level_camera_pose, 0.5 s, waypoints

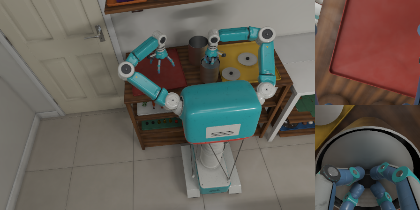R 243 1111 1156, -1 100 3, -100 -1 -6, 14, tips 0 -14 121, 13 0 122, 0 14 122, -14 0 122. L -84 1079 1137, 0 100 -1, -96 0 28, 126, tips 0 79 119, 79 0 119, 0 -79 119, -79 0 119. Base. Camera 1267, -9 80 59, 99 11 0
R561778539499600503400499494014t500500500i500500500m500500500r500500500 L479770534500600499404500528126t500500500i500500500m500500500r500500500 B500500500

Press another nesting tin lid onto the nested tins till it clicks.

R561780539499600503400499494000t500517488i475500481m502474480r521499486 Lr499500499
